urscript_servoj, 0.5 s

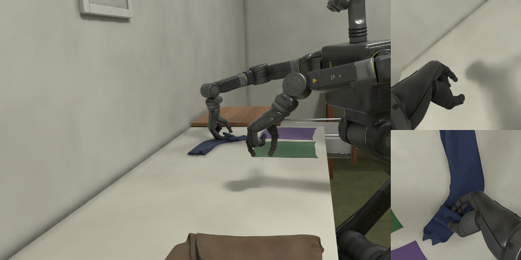R joints 80 58 -84 80 86 -90 19, 438 -384 814, -72 -3 -70, 70 4 -72, 22, tips 15 28 124, 24 66 125, 6 65 125, -10 40 66, -21 39 59. L joints 108 61 -111 105 77 -45 28, 534 266 903, 0 1 -100, -93 38 0, 22, tips 16 -21 124, 15 -73 125, 6 -43 74, -10 -40 66, -21 -39 59. Torso joints 243. Base. Camera 962 1309 1227, -21 -95 -21, -97 23 -7
servoj([1.3945, 1.0116, -1.4697, 1.3942, 1.5094, -1.5700, 0.3303]) # right
rq_move(196) # right
set_thumb([0.015, 0.028, 0.124]) # right
set_index([0.024, 0.066, 0.125]) # right
set_middle([0.006, 0.065, 0.125]) # right
set_ring([-0.010, 0.040, 0.066]) # right
set_little([-0.021, 0.039, 0.059]) # right
servoj([1.8918, 1.0690, -1.9389, 1.8247, 1.3449, -0.7906, 0.4812]) # left
rq_move(197) # left
set_thumb([0.016, -0.021, 0.124]) # left
set_index([0.015, -0.073, 0.125]) # left
set_middle([0.006, -0.043, 0.074]) # left
set_ring([-0.010, -0.040, 0.066]) # left
set_little([-0.021, -0.039, 0.059]) # left
set_torso([0.243])
set_base([0.000, 0.000, 0.0000])

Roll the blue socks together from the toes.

servoj([1.4575, 1.0686, -1.4547, 1.4847, 1.4864, -1.5243, 0.3574]) # right
set_ring([-0.010, 0.041, 0.066]) # right
servoj([1.8903, 1.0696, -1.9398, 1.8264, 1.3420, -0.7893, 0.4836]) # left
set_thumb([0.015, -0.021, 0.124]) # left
set_index([0.015, -0.072, 0.125]) # left
set_ring([-0.010, -0.041, 0.066]) # left
set_base([0.000, 0.000, 0.0001])
